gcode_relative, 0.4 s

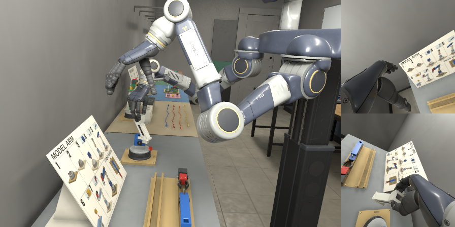R 537 -238 1050, -2 1 -100, 53 85 -1, 26, tips 15 25 124, 24 66 125, 6 66 125, -10 42 56, -22 42 51. L 560 194 1244, 0 0 -100, -100 0 0, 96, tips 15 12 123, 21 -106 124, 4 -106 125, -13 -107 122, -28 -104 102. Base. Camera 537 949 1378, -11 -96 -25, -99 10 5

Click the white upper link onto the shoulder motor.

T1 G91 G1 X16.8 Y-65.6 Z13.7 A0.0 B0.0 C15.9 S11.1
T2 G91 G1 X0.0 Y-0.3 Z0.0
